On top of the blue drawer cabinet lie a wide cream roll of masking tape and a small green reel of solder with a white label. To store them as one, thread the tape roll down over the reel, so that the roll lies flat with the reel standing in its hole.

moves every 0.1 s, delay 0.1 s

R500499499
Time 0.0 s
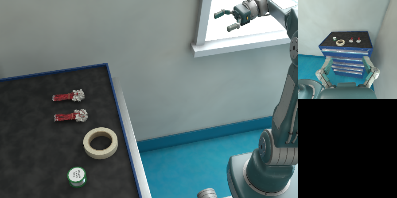C548 R564682503411521459459502591070

R497500497
R491502494501500499500
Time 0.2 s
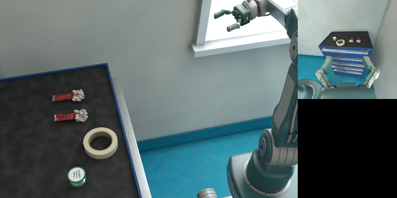C548 R564682503411521459459502591070

R482505488502500497500
R472508482502500496500
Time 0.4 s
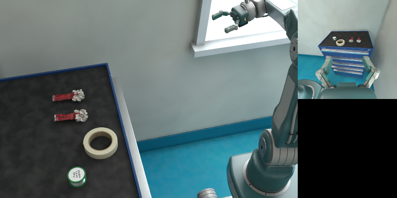C548 R562683502411522460459502591070

R464512476502499495500
R459515473503499495500
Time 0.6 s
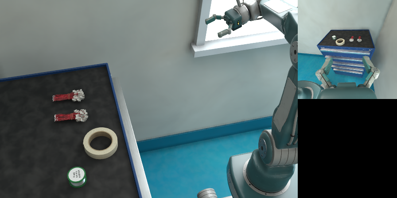C548 R555685497412525460459502591070

R457518472503499494500
R456519471503500494500
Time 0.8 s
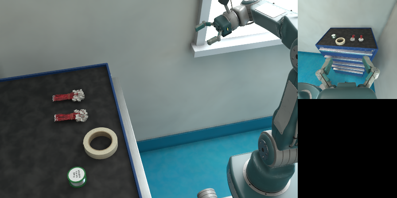C548 R546689492414530459458501591070

R456519471504500494500
R457520472504500494500
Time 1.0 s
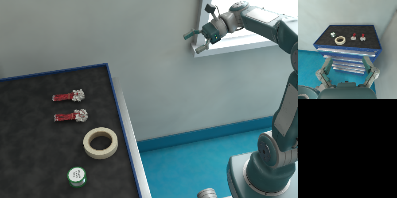C548 R536693485415534460458502591070

R458521472503499494500
R457522472503499494493
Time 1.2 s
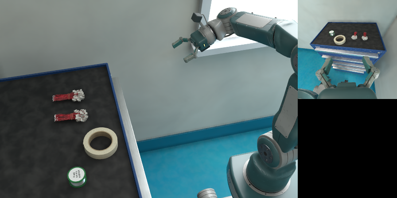C548 R527698480417539460457501590070

R457523472503500494500
R458523473503500494485
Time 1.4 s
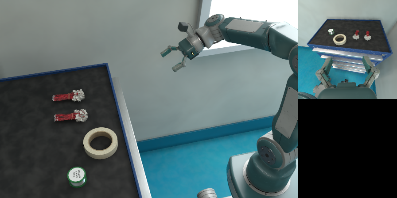C548 R518703474419543460457501590068

R458523473504500494500
R458524473504499495492
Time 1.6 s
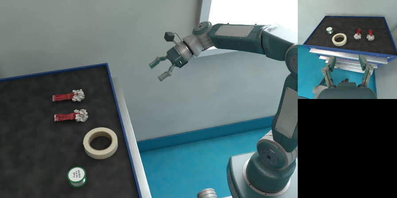C548 R508708468421548461457501590055

R458525474503499495500
R458526474503500494500
